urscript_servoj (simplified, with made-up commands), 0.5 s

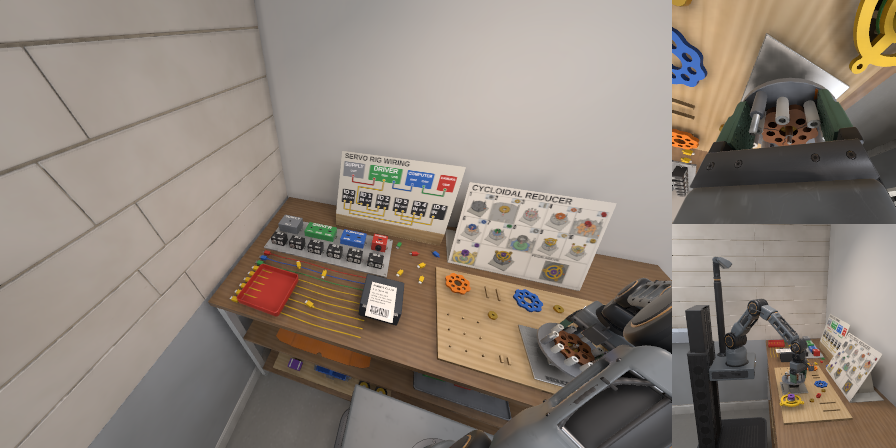R joints 41 36 93 0 51 7, 435 -323 89, 0 1 -100, -74 -67 0, 75. Torso joints 463. Base. Head 18 42. Camera 20 192 697, 71 23 -67, 31 -95 0
servoj([0.7138, 0.6204, 1.6291, 0.0049, 0.8977, 0.1233])
rq_move(51)
set_torso([0.463])
set_base([0.000, 0.000, 0.0000])
set_head([0.3128, 0.7333])

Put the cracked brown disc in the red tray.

servoj([0.7138, 0.6040, 1.6220, 0.0050, 0.9218, 0.1233])
rq_move(61)
set_base([0.000, 0.000, 0.0005])
